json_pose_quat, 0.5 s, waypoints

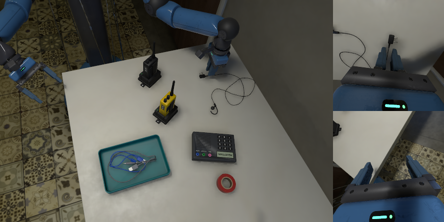R 454 -130 47, 42 58 -69, 73 -67 -12, 94. L 435 522 42, 0 0 -100, -100 -4 0, 17. Camera 978 164 775, -45 16 -88, 18 98 8
{"right": {"position": [0.454, -0.130, 0.047], "rotation": [0.207, -0.851, -0.348, -0.334], "gripper": 0.094}, "left": {"position": [0.435, 0.522, 0.042], "rotation": [0.001, 0.722, -0.692, -0.001], "gripper": 0.017}}

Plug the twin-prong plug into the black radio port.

{"left": {"position": [0.435, 0.521, 0.013], "rotation": [0.001, 0.724, -0.690, -0.001]}}
